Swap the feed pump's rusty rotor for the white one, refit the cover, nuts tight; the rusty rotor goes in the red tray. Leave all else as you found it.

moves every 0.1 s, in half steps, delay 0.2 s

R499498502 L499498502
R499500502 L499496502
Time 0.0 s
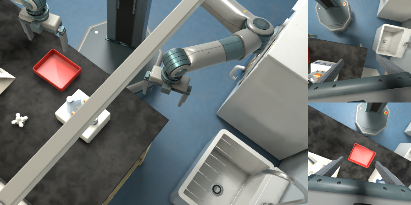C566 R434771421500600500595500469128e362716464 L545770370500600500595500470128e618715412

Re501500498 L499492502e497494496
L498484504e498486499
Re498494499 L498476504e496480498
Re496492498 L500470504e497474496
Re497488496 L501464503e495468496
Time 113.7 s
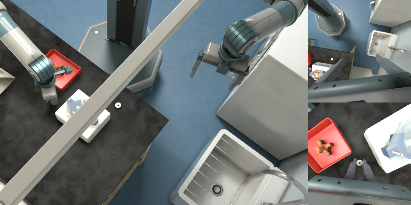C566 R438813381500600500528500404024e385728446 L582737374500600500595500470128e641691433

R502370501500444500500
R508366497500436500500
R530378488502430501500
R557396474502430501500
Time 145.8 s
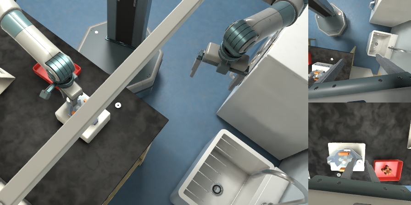C566 R458789371500600501428499569038e401716435 L582737374500600500595500470128e641691433

hold
R499476502
R503456504498496499500
R532438507498480499500
R565438514500460500500
R600452518500438500500
R621470521500424500500
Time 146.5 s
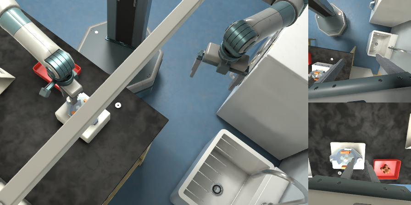C566 R459784371500600500426500567038e401713434 L582737374500600500595500470128e641691433

R631488524500414500500
R633498525498406499508
R629510523499402497500
R623528522499400497500
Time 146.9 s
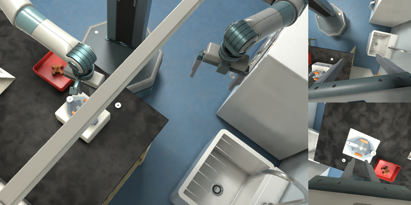C566 R480778375500600501404500527038e417710429 L583737374500600500595500470128e641691433

R604558520500400500500
R579588516498402499500
R546612511498408499500
R520618505499416497500
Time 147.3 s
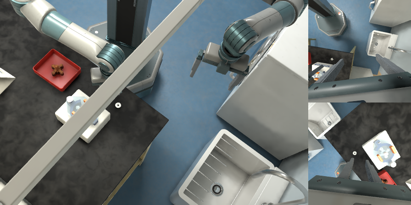C566 R498782377500600501403500477046e429712427 L582737374500600500595500470128e641691432

R505606504498430499500
R501582503498444499500
R500550504498464499500
R499526502
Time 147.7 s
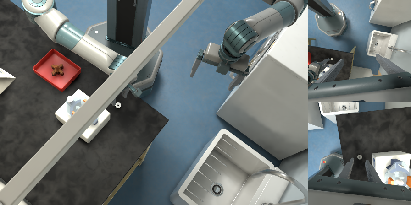C566 R504803378500600501429500430046e436724428 L582737374500600500595500470128e641691432

hold
hold
hold
R498498504
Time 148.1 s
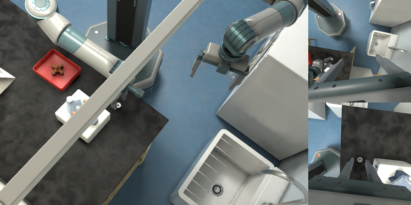C566 R504808378500600500438500422046e436726428 L583737374500600499595500470128e641691433

R498498504
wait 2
R498510504500500500492
R498524504
R498536504
R499538502
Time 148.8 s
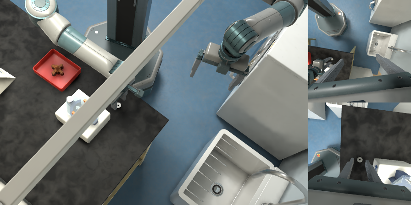C566 R504809378500600500437500422038e436727428 L582737374500600500595500470128e641691432

R499534502
R499524502
R498514504
R498504504
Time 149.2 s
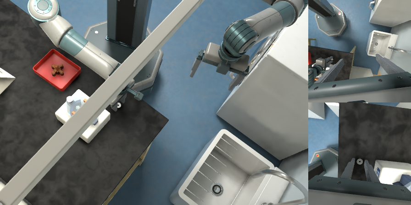C566 R504815378500600501437501422038e438730429 L582737374500600500595500470128e641691432

R498500504
R499498502500500500476
hold
hold
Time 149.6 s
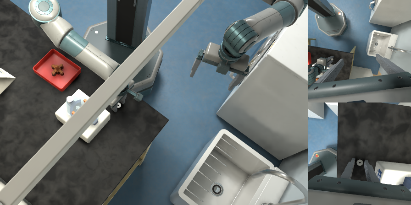C566 R504817379500600500437500422038e438731429 L582737374500600500595500470128e641691432

hold
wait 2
R498488504
R498478504
R498462504498494499500
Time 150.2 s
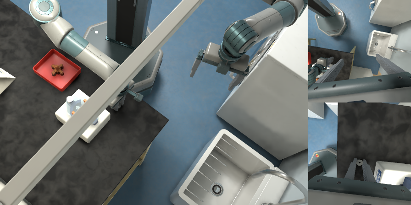C566 R504817378500600501437500422023e438731429 L582737374500600500595500470128e641691432

R499446502500486500500
R497424501500470500500
R497406501500452500500
R496392503500434500500
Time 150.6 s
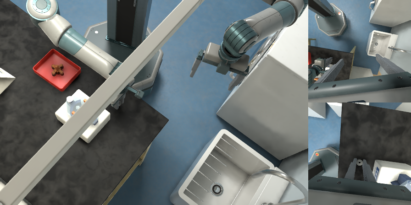C566 R504809378500600500443500418023e436726428 L582737374500600500595500470128e641691432

R497386501500422500500
R488386492502414501500
R477394478502408501500
R458412457500404500500
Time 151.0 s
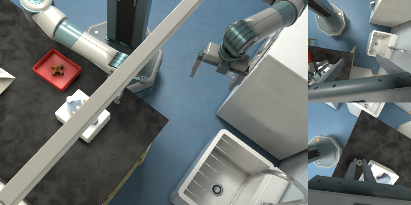C566 R504791378500600500481500402023e434715427 L582737374500600500595500470128e641691432

R442436441500402500500
R431462428500404500500
R423480420500408500500
R425496421500416500500
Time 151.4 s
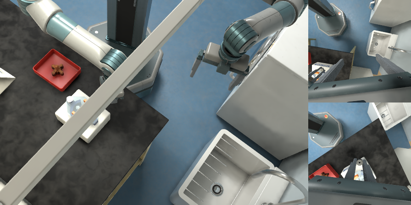C566 R496779369500600501536500407023e432707426 L582737374500600500595500470128e641691432

R430504425497424501500
R445518444497440501500
R462526464497454501500
R479524483
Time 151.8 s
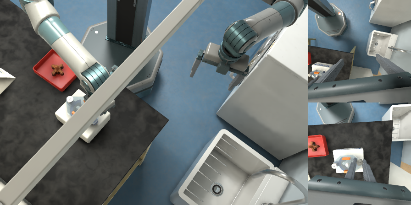C566 R485779357500600501570501429023e434707426 L582737374500600500595500470128e641691432

R490514493
R497506501
hold
hold
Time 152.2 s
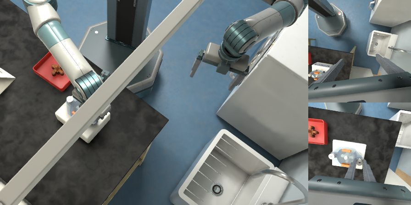C566 R482783353500600501580500440023e437710426 L582737374500600500595500470128e641691433

R498498504
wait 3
R498498504
R498500504
R498506504
R498510504
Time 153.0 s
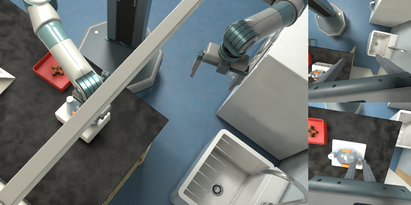C566 R482783353500600500580500440023e437710426 L582737374500600500595500470128e641691433

R498512504498498499500
R498512504
R498512504
R498512504500500500500
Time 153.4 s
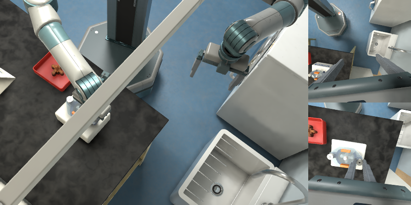C566 R482786353500600500581500441023e437711426 L582737374500600500595500470128e641691433

R498512504
R498510504
R498506504
hold
